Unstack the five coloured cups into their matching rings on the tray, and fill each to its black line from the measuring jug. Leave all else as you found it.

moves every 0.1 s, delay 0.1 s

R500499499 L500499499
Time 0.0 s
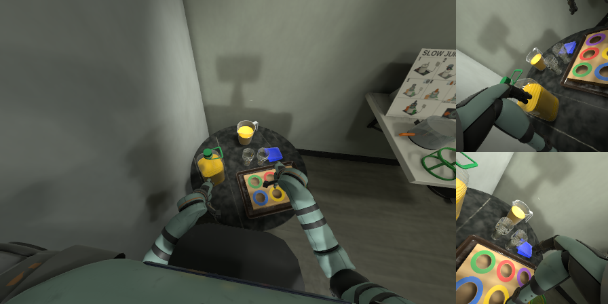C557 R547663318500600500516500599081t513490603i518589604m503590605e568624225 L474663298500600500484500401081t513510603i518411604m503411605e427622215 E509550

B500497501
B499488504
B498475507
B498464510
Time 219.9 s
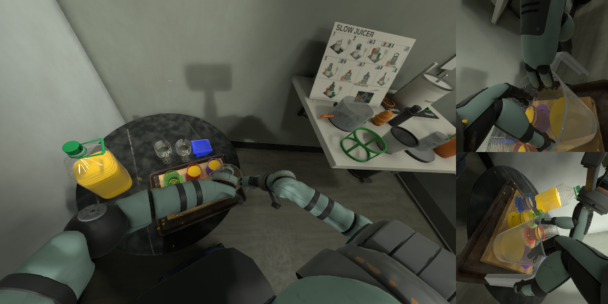C556 R543652313507593536401502513045t513510605i518567606m504568606e617593250 L520651315487599505463500407074t513503605i518415605m504417605e453586258 E471539

Lt499505499
R500498499500500500500 Lm499497500
Lt499506498
Lt499507498
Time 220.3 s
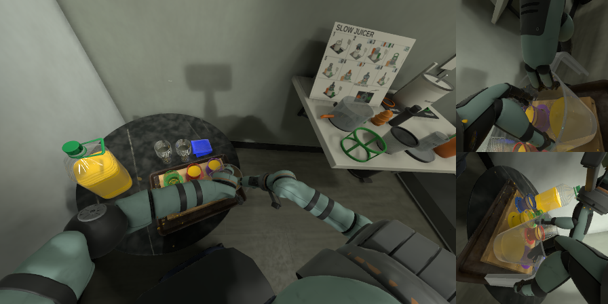C556 R543652313507593536401502513045t513510605i518567606m504568606e617593250 L520651315487599505463500407075t513503605i518415605m504417605e453587258 E471539

Lt499513496i500495499m499490499
Lt499514496m499489499
Lt499515495m499488499
R500499500 Lt499517494m499488497
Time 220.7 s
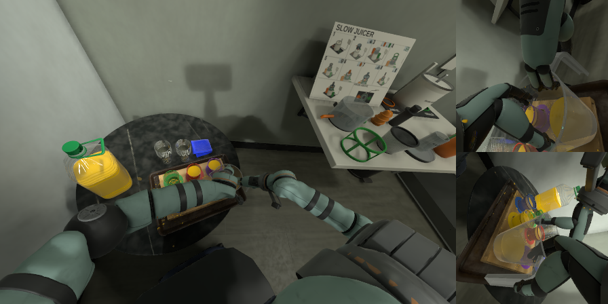C556 R543652313507593536401502513045t513510605i518567606m504568606e617593250 L520651315487599505463500407077t513503605i518412605m504416606e453587258 E471539

Lt500518493m499487496
Lt500519492m499487496
Lt500520492m499485496
L499499499500500500500t501522491m499484496
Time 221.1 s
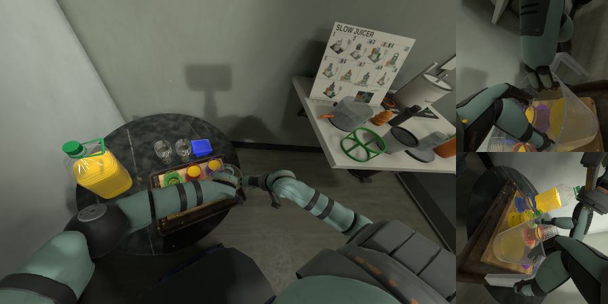C556 R543652313506593536401502513045t512510605i518567606m504568606e617593250 L520651315487599505463500407078t513504605i518412605m504415606e453587258 E471539

Lt499523490m499483495
Lt501524489m499483494
Lt500526488m499482494
Lt500527488m499481494
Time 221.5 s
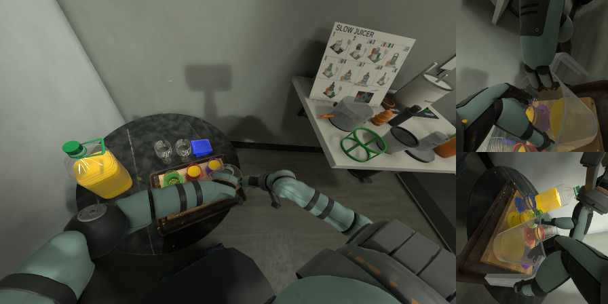C555 R543652313506593536401502513045t512510605i518567606m504568606e617593250 L520651315487599505463500407078t513504605i518412605m504415607e453587258 E471539

Lt500528487m499480493
Lt500529486m499479493
Lt501530485m499478492
Lt501531485m499477492
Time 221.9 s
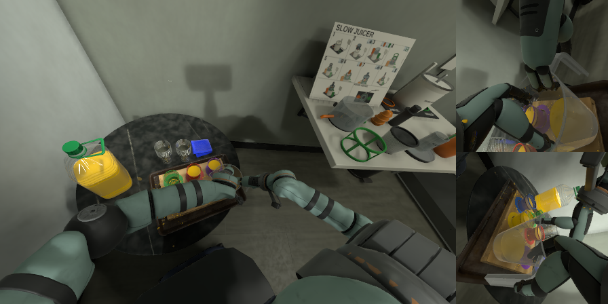C555 R543652313506593536401502513045t512510605i518567606m504569606e617593250 L520651315488599506463501407079t513505605i518412605m504415606e452587258 E471539

Lt501532483m499476491
Lt501533483
Lt501534482m499475491
Lt501534481m498474490
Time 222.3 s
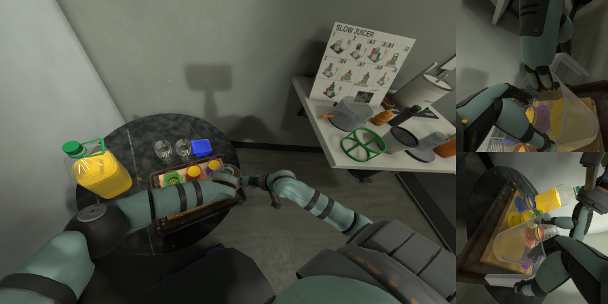C556 R543652313506593536401502513045t512510605i518567606m504569606e617593250 L520651315488599506463501407079t513505605i518412605m504415606e452587258 E471539

Lt501535480
Lt501536479m498473489
Lt501537478m498472488
Lt501537479
